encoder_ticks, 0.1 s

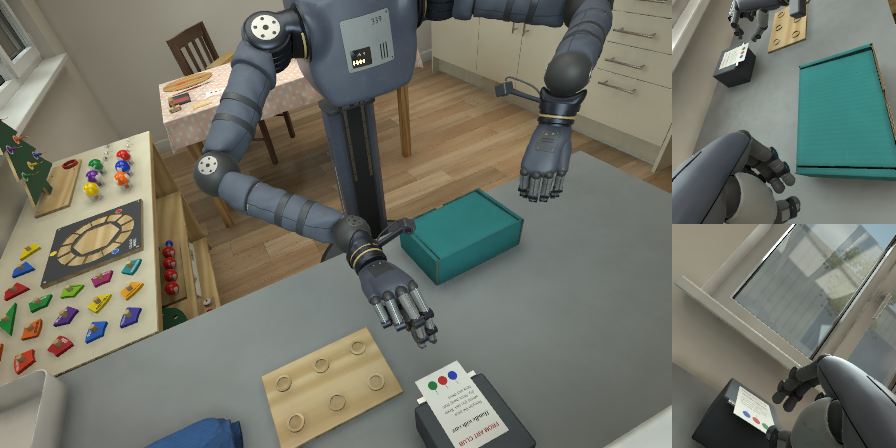R joints 50 42 -76 87 -38 -44 107, 706 -217 878, 74 1 -67, 67 1 74, 22, tips 15 28 124, 24 65 125, 6 65 125, -10 41 66, -22 39 60. L joints 76 46 -85 101 79 -62 1, 525 147 894, -12 17 -98, -57 79 21, 11, tips 15 -34 125, 21 -59 125, 4 -59 126, -13 -60 121, -28 -62 109. Torso joints 686. Base. Camera 997 -373 1410, -74 17 -65, 36 92 -17
2616,2528,1178,3034,1618,1543,3268,22,15,28,124,24,65,125,6,65,125,-10,41,66,-22,39,60,2908,2567,1086,3193,2948,1340,2054,11,15,-34,125,21,-59,125,4,-59,126,-13,-60,121,-28,-62,109,686,0,0,2048

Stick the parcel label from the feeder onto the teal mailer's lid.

2554,2472,1192,2922,1365,1520,3462,22,15,29,124,24,66,125,6,65,125,-10,41,66,-21,39,60,2907,2567,1086,3193,2948,1341,2053,11,15,-34,125,21,-60,125,4,-60,126,-13,-60,121,-28,-62,109,686,0,0,2048
